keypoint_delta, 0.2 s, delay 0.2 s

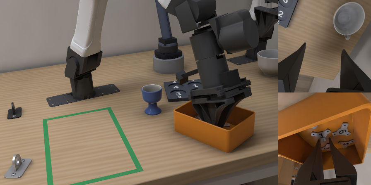R 131 361 625, 21 93 -31, 84 -1 55, 18. L 330 224 876, 1 100 8, 92 -4 40, 75. Camera 1178, -3 40 92, 100 7 0

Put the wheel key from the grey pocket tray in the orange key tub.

R503483498491502498502502505
